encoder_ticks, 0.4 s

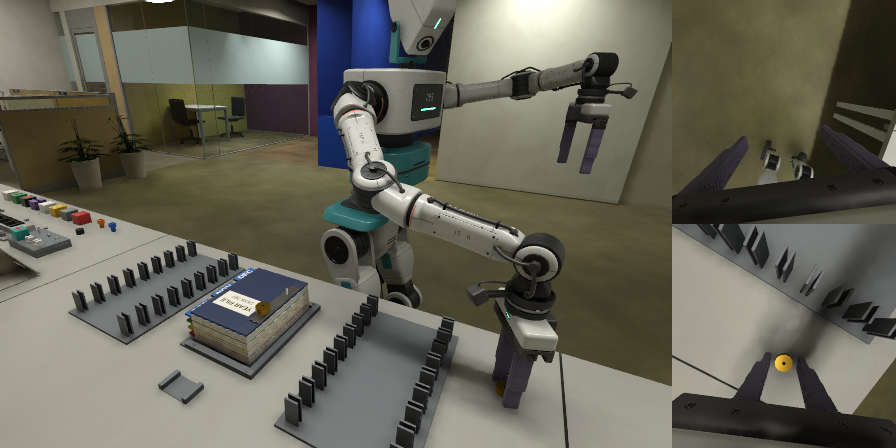R joints 53 43 -50 51 62 -82 -30, 543 -455 15, 0 0 -100, -51 86 0, 46. L joints 101 36 -88 83 -82 100 -103, 520 200 302, 0 0 -100, 49 -87 0, 128. Torso joints 385. Base. Camera 582 -1011 512, -56 74 -38, 79 61 1
2645,2535,1474,2628,2753,1114,1706,46,3192,2456,1051,2994,1109,3181,879,128,385,0,0,2048

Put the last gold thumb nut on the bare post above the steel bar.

2644,2537,1474,2632,2752,1115,1708,28,3192,2457,1051,2994,1109,3181,879,128,385,0,0,2048
